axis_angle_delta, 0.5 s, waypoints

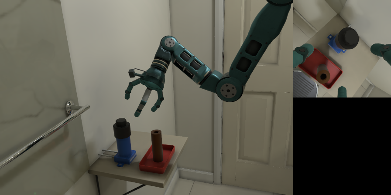R 537 70 240, 49 10 -87, 27 -96 4, 110, tips 0 -63 152, 55 32 152, -55 32 153. Base. Camera 124 935 618, 38 -86 -34, -92 -38 -8

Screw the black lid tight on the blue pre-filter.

position: -1.7 -0.3 1.0; rotation: -0.14 -0.98 -0.13 5.4; gripper: 11.1; index: 0.0 0.0 0.0; middle: 0.0 0.0 0.0
base: 0.0 0.0 0.0
